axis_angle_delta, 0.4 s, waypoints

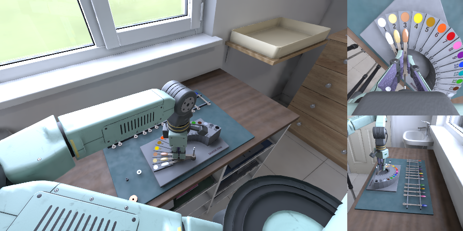R 528 -88 53, 0 0 -100, 78 -63 0, 7. Base. Camera 273 91 546, 60 -38 -70, -57 -82 -3

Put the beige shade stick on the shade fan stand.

position: 0.0 0.0 0.0; gripper: 2.2
